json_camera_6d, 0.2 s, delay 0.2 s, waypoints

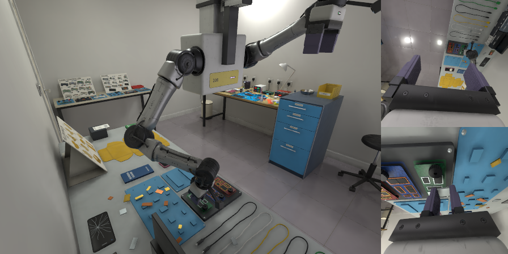R 30 298 768, -19 80 57, -69 30 -66, 23. L 380 -231 536, 2 91 40, -80 26 -54, 94. Base. Camera 1449, -2 -91 -40
{"right": {"position": [0.030, 0.298, 0.768], "rotation": [0.699, 0.522, -0.489, -0.688, 0.304, -0.658], "gripper": 0.023}, "left": {"position": [0.380, -0.231, 0.536], "rotation": [0.595, 0.313, -0.740, -0.804, 0.257, -0.537], "gripper": 0.094}, "base": [0.000, 0.000, 0.000]}

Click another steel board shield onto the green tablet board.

{"right": {"position": [0.042, 0.305, 0.774], "rotation": [0.599, 0.567, -0.565, -0.783, 0.264, -0.564], "gripper": 0.013}, "left": {"position": [0.380, -0.230, 0.536], "rotation": [0.595, 0.313, -0.740, -0.803, 0.257, -0.537], "gripper": 0.094}, "base": [0.000, 0.000, 0.000]}
